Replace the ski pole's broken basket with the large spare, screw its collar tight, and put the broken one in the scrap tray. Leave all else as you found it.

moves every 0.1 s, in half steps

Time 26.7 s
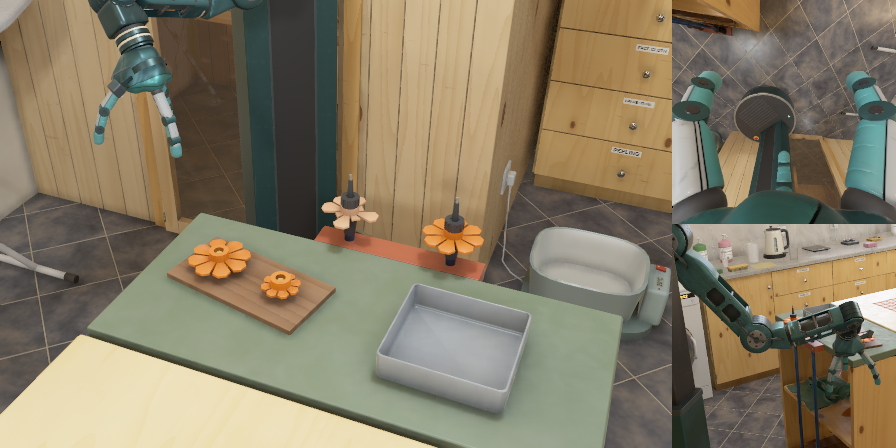C534 R418660560496600496429500570148t500416653i573542653m427542653e455611619

hold
R500494500
R500482500e500482500
R500464500e500464500
R500450500e500454500
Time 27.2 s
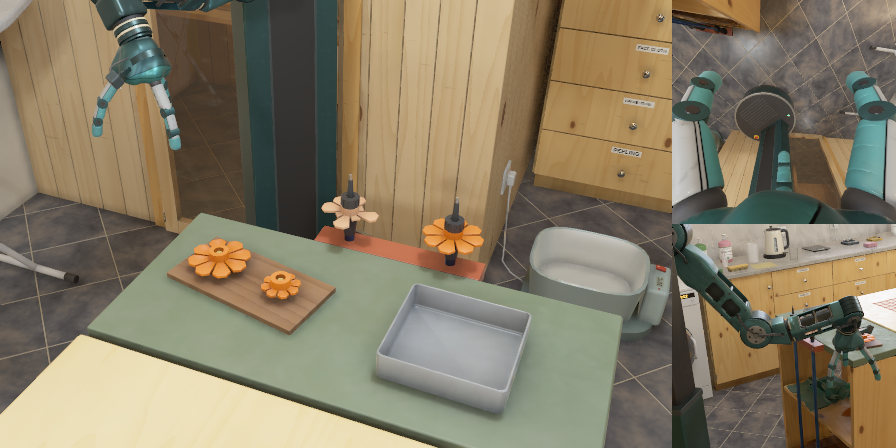C534 R418655560496600496429500570148t500416653i573542653m427542653e455608619

R500446500e499454498
R500450500e500456500
R500454500e500456500
R502458499e500456500
R500462500e500456500
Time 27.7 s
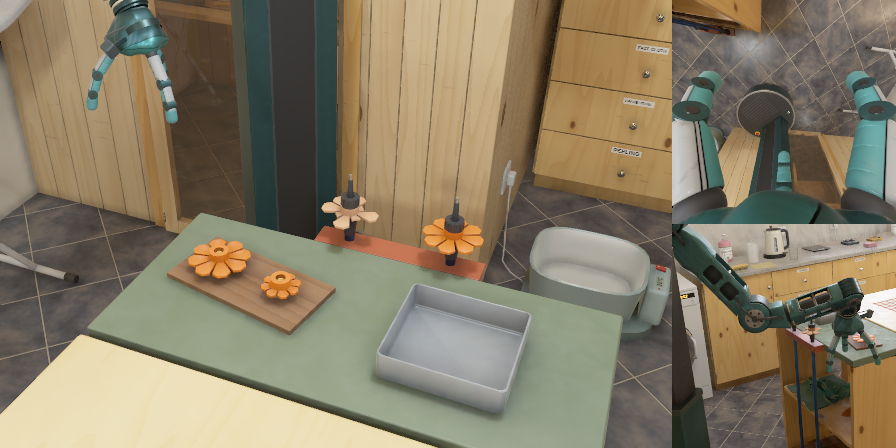C534 R418644560496600496429500570148t500416653i573542653m427542653e455596619

R500476500e502462501
hold
hold
hold
hold
hold
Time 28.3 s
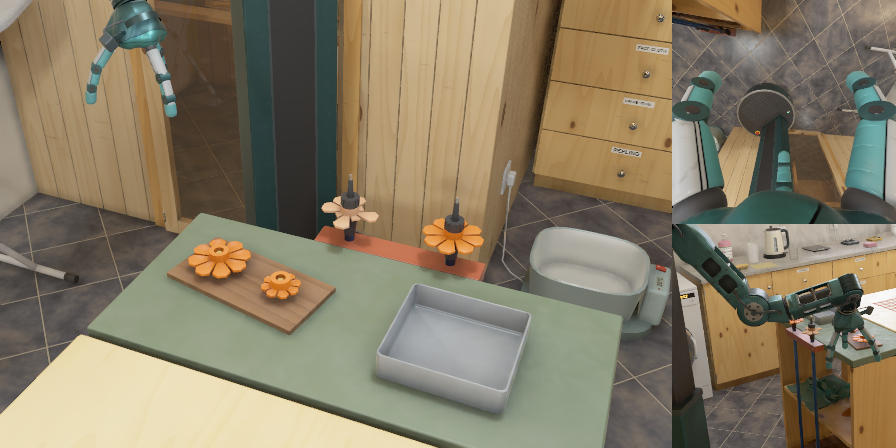C534 R418641560496600496429500570148t500416653i573542653m427542653e455591619

R516494497492508502500t500505500i496498500m504498500
R532492494482518503500t500510500i491495500m509495500
R544490493475524506500t500511500i490494500m510494500
R546488492472524504500t500509500i491495500m509495500
R550488491472524504500t500507500i491495500m509495500
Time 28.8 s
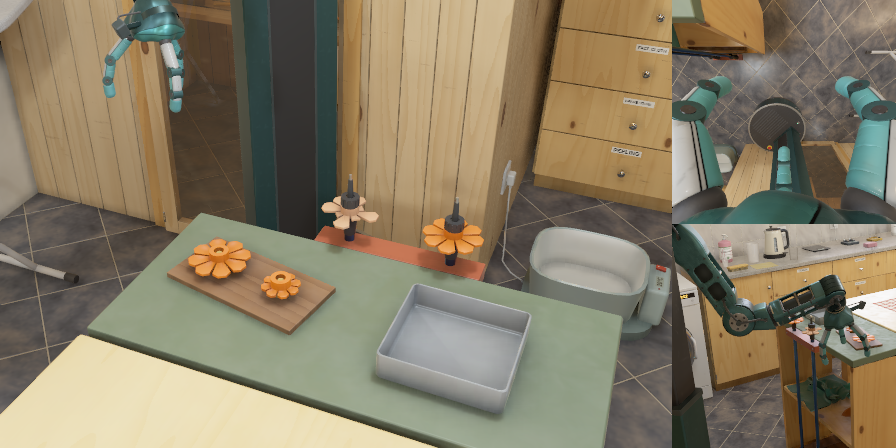C534 R425639558491598482439509579127t500428653i562536653m438536653e465599627

R549488489471526502500t500505500i491495500m509495500
R546490488471526501500t500505500i491495500m509495500
R545490490468524499500t500506500i491495500m509495500
R547490490468524499500t500508500i490494500m510495500
R548488492468524497500t500508500i490494500m510494500
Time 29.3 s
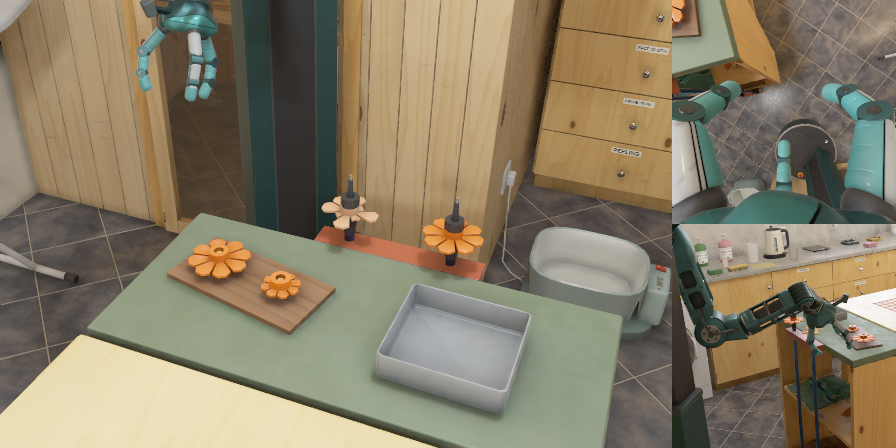C534 R436636555485591462456529585103t500436653i550529653m450529653e481606641

R547488490468522497500t500508500i490494500m510494500
R547490490469522495500t500508500i490494500m510494500
R546490488469522495500t500508500i490494500m510494500
R545490490469520495500t500508500i489494500m511494500
R538492493474516496500t500511500i490495500m510494500
